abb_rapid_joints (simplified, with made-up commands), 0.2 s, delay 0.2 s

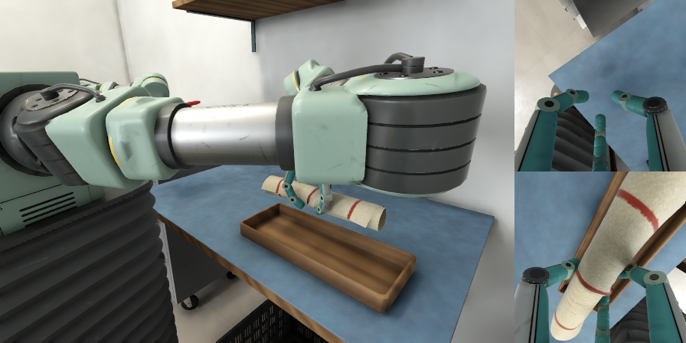R joints 112 82 -105 125 -126 108 22, 378 -420 110, 14 -4 -99, -96 26 -15, 49, tips 0 -40 147, 21 19 144, -22 20 144. L joints 91 32 -85 110 -126 117 23, 454 119 100, 0 0 -100, 96 -28 0, 40, tips 0 28 146, 24 -14 146, -24 -14 146. Torso joints 257. Base. Camera -137 -584 368, 81 48 -33, 50 -86 -3
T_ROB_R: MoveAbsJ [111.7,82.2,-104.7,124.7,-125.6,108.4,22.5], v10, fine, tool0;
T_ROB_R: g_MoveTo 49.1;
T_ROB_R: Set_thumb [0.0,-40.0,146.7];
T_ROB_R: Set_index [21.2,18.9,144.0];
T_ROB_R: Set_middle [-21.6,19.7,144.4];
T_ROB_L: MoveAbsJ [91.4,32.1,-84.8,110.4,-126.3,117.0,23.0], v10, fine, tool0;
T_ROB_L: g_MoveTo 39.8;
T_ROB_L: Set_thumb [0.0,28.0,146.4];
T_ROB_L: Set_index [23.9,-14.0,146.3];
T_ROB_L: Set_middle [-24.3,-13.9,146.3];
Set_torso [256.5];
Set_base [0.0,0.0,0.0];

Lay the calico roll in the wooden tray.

T_ROB_R: MoveAbsJ [109.3,86.7,-105.9,126.9,-127.4,105.9,21.5], v100, fine, tool0;
T_ROB_R: g_MoveTo 34.4;
T_ROB_R: Set_thumb [0.0,-19.2,140.8];
T_ROB_R: Set_index [12.1,7.2,139.1];
T_ROB_R: Set_middle [-11.6,6.6,139.4];
T_ROB_L: MoveAbsJ [91.3,32.1,-84.9,110.3,-126.4,116.9,23.0], v10, fine, tool0;
T_ROB_L: Set_index [23.7,-14.0,146.3];
T_ROB_L: Set_middle [-24.5,-14.2,146.8];
Set_base [0.1,-0.1,0.0];
